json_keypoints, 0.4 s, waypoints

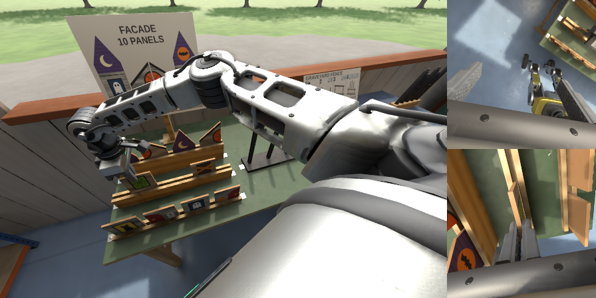R 486 28 143, 0 0 -100, -95 32 0, 5. L 401 331 559, 0 0 -100, 0 -100 0, 110. Base. Head -37 47. Camera 104 -48 553, 55 -41 -73, -60 -80 0
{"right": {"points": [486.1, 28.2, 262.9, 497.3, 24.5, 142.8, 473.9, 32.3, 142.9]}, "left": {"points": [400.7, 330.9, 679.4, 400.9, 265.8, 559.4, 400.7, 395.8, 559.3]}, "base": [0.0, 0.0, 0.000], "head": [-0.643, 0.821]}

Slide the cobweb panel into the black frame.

{"right": {"points": [480.5, 14.4, 372.8, 489.7, 11.3, 252.8, 470.6, 17.7, 252.9]}, "left": {"points": [400.4, 330.8, 679.4, 400.7, 265.7, 559.5, 400.5, 395.7, 559.4]}}
